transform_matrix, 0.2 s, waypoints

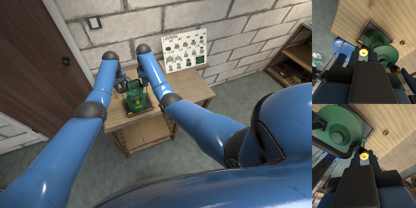R 683 -187 236, 0 0 -100, 75 -66 0, 29. L 684 -22 236, 0 0 -100, 41 -91 0, 30. Base. Camera 97 -26 885, 52 -20 -83, -36 -93 0
right matrix: 0.658 0.753 -0.001 0.683 0.753 -0.658 0.000 -0.187 -0.001 -0.001 -1.000 0.236; gripper: 0.029
left matrix: 0.911 0.413 0.000 0.684 0.413 -0.911 -0.001 -0.022 -0.001 0.000 -1.000 0.236; gripper: 0.030
base: 0.000 0.000 0.000

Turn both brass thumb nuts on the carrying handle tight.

right matrix: 0.665 0.747 -0.001 0.682 0.747 -0.665 -0.001 -0.186 -0.002 0.000 -1.000 0.235; gripper: 0.016
left matrix: 0.914 0.405 0.000 0.684 0.405 -0.914 -0.001 -0.023 -0.001 0.001 -1.000 0.236; gripper: 0.018
